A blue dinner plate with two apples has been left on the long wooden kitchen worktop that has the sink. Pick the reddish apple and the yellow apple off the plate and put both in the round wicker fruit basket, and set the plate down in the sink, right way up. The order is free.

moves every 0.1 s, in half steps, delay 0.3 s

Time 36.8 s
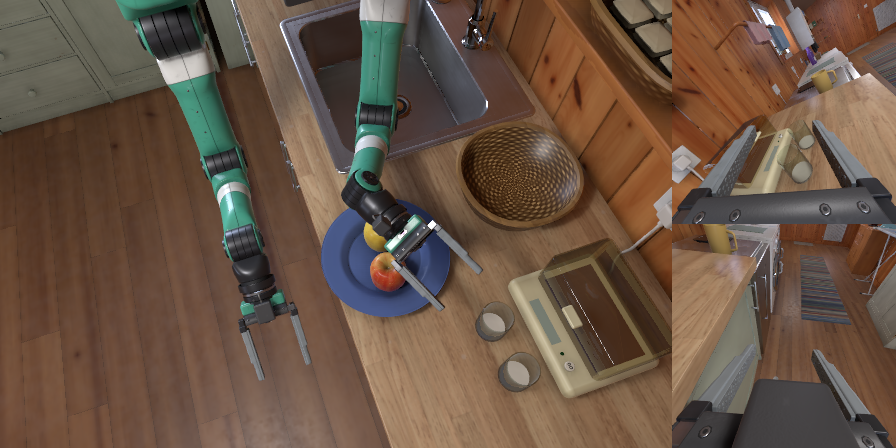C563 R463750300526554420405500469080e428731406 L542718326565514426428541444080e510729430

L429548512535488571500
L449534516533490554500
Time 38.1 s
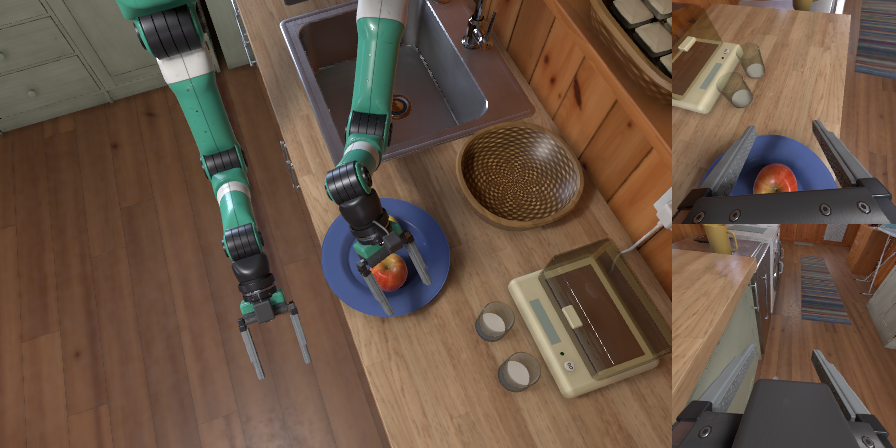C563 R462750301526553420405500469080e427731407 L521731329541575448421500438080e505715412

B460494501
B475497501
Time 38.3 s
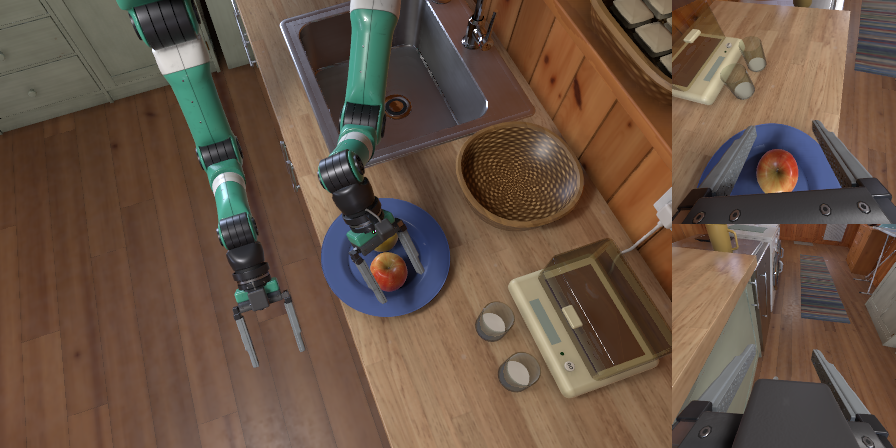C563 R459750308526554420405500469080e424731414 L518731336541575448421500438080e501715419

hold
hold
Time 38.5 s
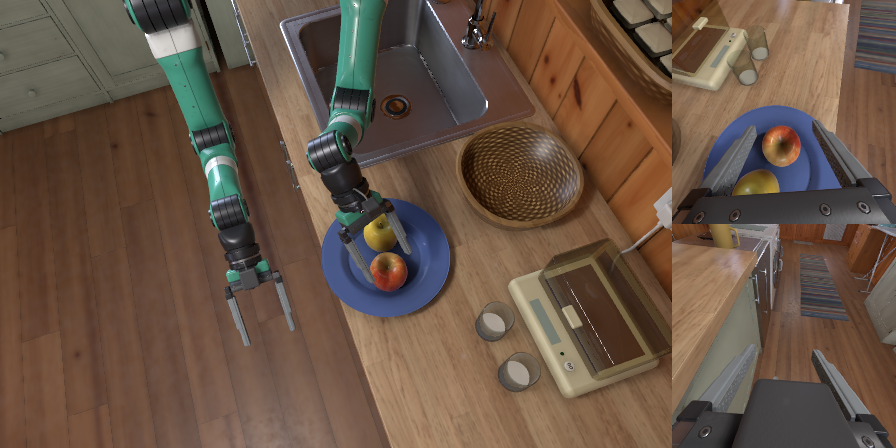C563 R454750318526554420405500469080e419731424 L513732347541575448421500438080e496715429

hold
hold
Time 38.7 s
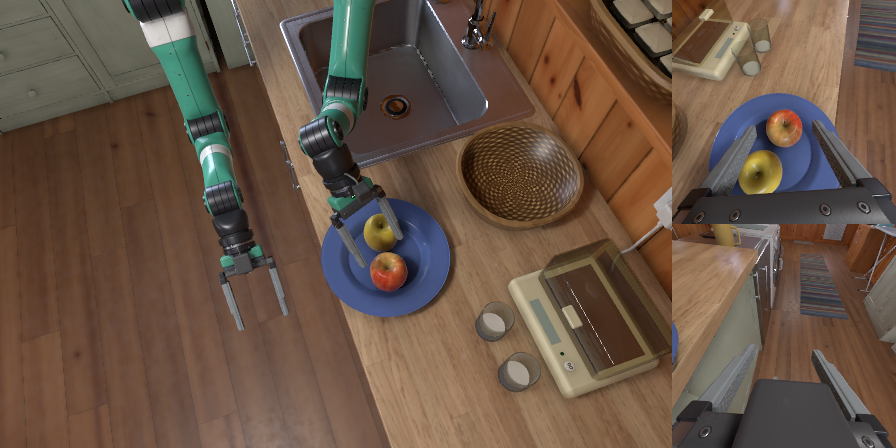C563 R451751324526554420405500469080e416731430 L510732353541575448421500438080e493716435

hold
hold
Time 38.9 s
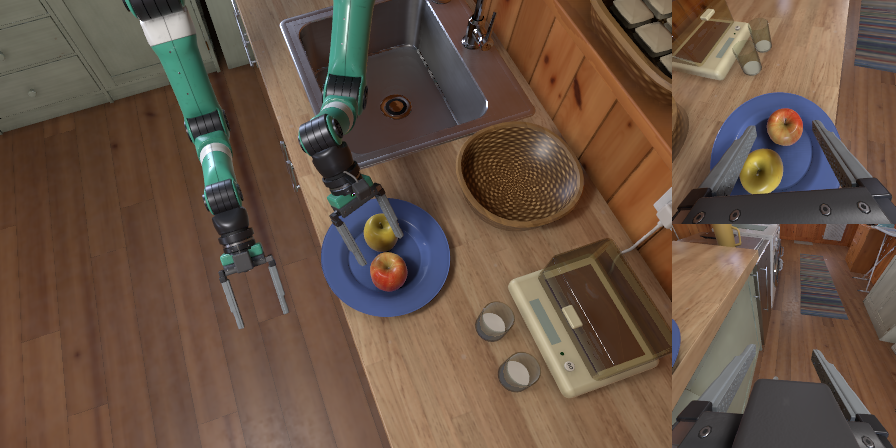C563 R451750324526553420405500469080e416731430 L510731352541575448421500438080e494716435

L499524504504500503500
L499548506507500507500
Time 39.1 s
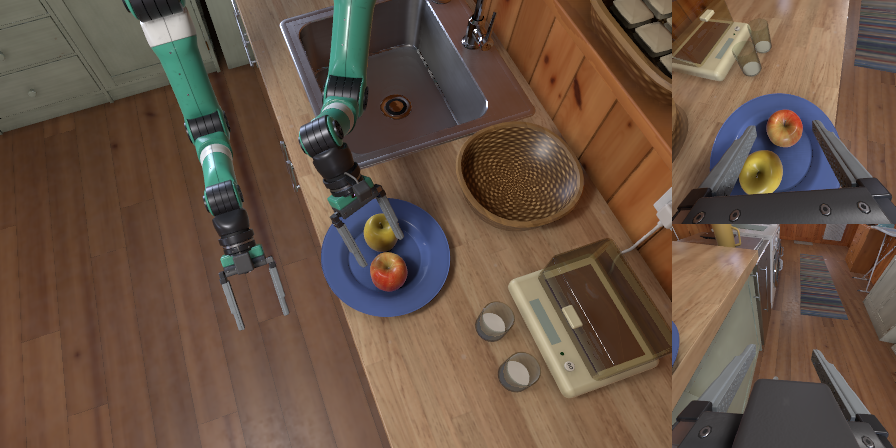C563 R451750324526554420405500469080e416731429 L510732352541575448421500438080e494715434

L507568497512500510500
L514570486512500510500
L520564477509500508500
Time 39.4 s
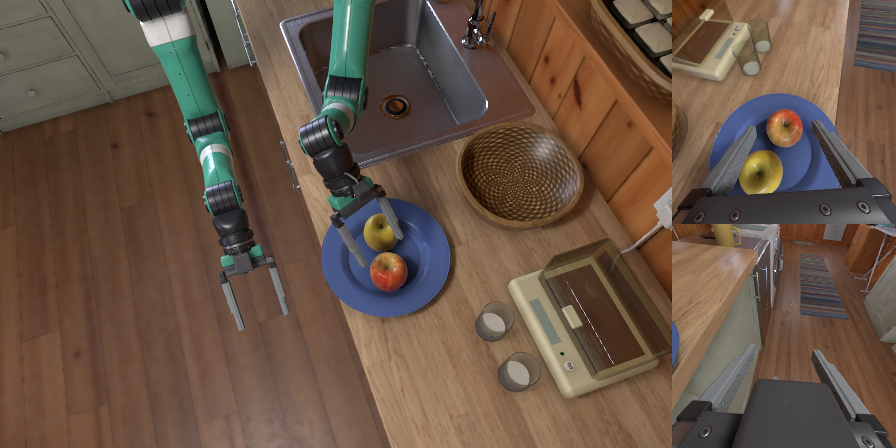C563 R451750324526554420405500469080e416731429 L510732352541576449421500438080e494716434

L520556475
L518548475502500502500
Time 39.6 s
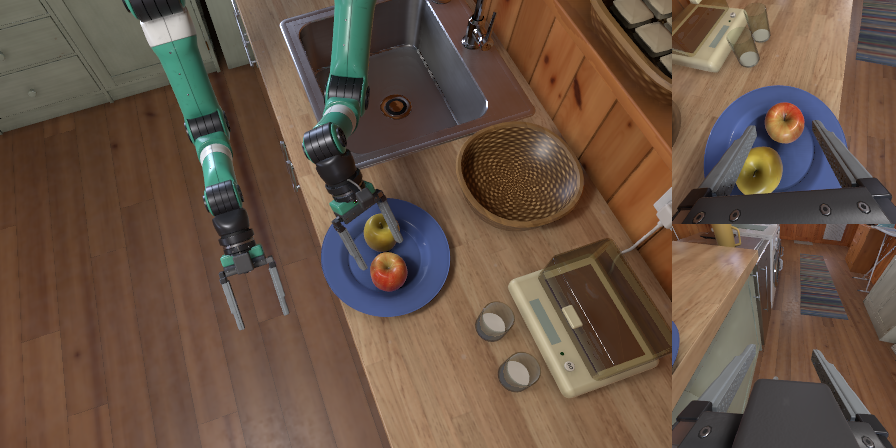C563 R451750324526554420405500469080e416731430 L511739353538579451421500438080e495716435

L518542479
L511526486
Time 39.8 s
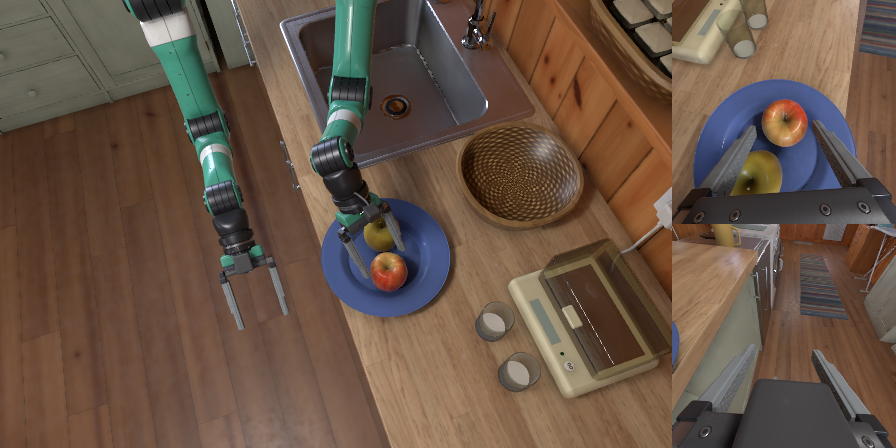C563 R451750324526554420405500469080e416731430 L512745351536581455422500438080e496716434

hold
hold
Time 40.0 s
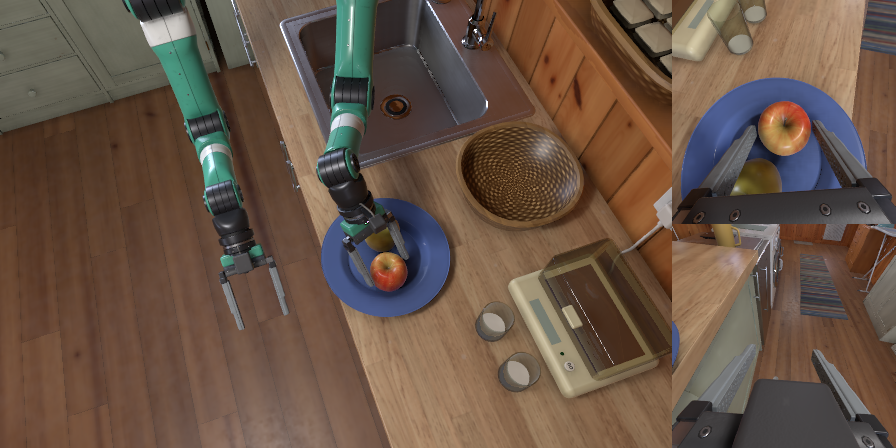C563 R451750324526554420405500469080e416731430 L514750348536582455422500438080e498715433

L500500500500500500494
hold
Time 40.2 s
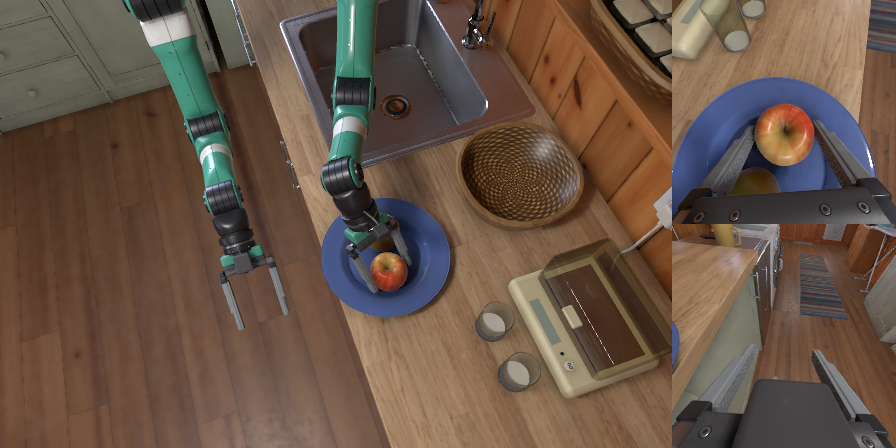C563 R451750324526554420405500469080e416731430 L515753347536582456422500438080e498714432

hold
L500498500500500500494
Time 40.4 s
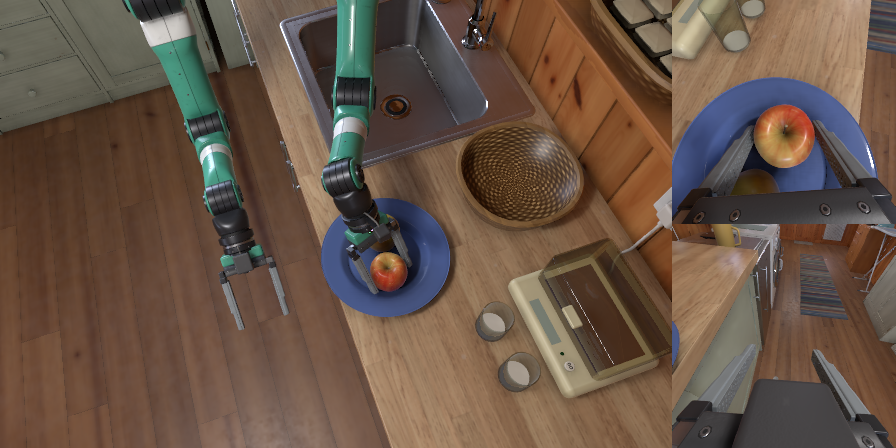C563 R451750324526554420405500469080e416731430 L515753346536582455422500438080e498714432

L500500500500500500494
hold
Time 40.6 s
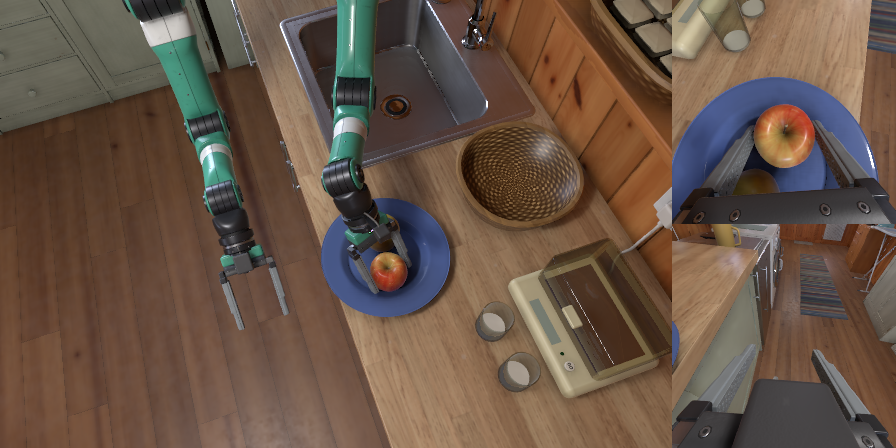C563 R451750324526554420405500469080e416731430 L515753346536582455422500438074e498714432

L500496500498500500494
L500476500
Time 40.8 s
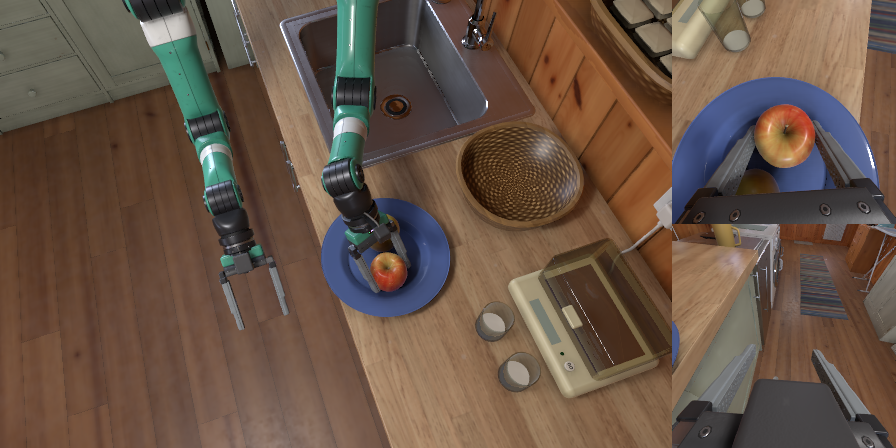C563 R451750324526554420405500469080e416731430 L515753346536582456422500438072e498714432

L500452500
L501424496495500495500
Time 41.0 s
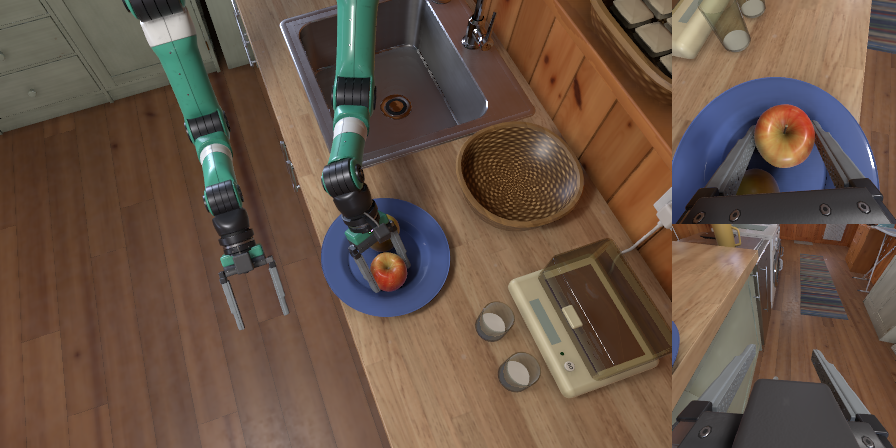C563 R451750324526554420405500469080e416731430 L515753346536582455422500438071e498714432

L503408496491500492500
L502414498488500490500
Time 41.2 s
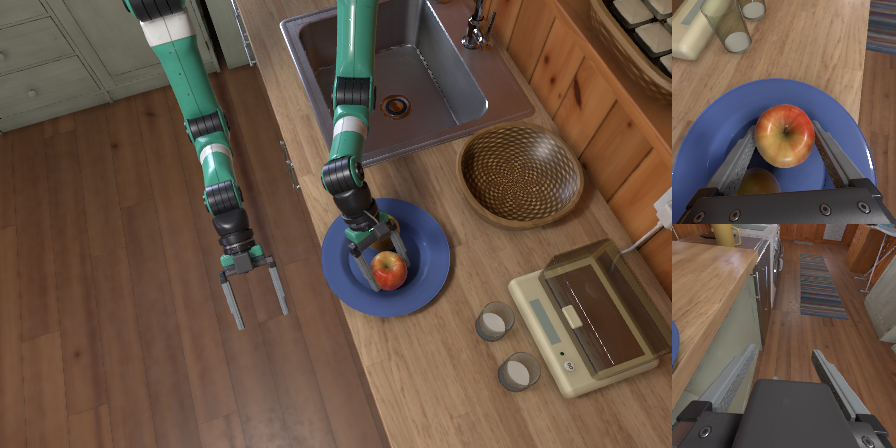C563 R451750324526554420405500469080e416731430 L515751347536582455422500438071e498714433

L502434498489500490500
L500462498493500493500
